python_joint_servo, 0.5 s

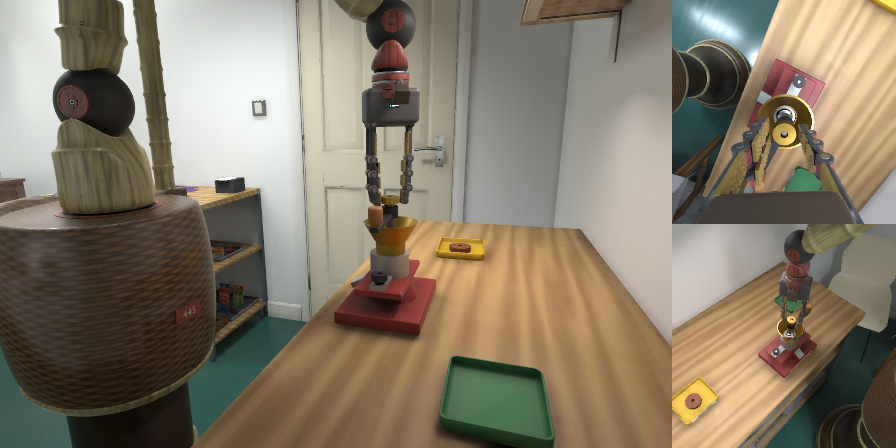R joints -21 7 32 95 0 46 -101, 525 194 224, 0 -1 -100, 84 54 0, 40. Torso joints 263. Base. Camera 755 -520 346, -42 88 -23, 91 42 -3
arm.servo_j([-0.375, 0.126, 0.560, 1.658, -0.005, 0.795, -1.760])
arm.gripper.move(0.040)
torso.move(0.263)
base.move(0.000, 0.000, 0.000)

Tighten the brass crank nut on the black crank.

arm.servo_j([-0.372, 0.122, 0.561, 1.662, 0.003, 0.790, -2.450])
arm.gripper.move(0.020)
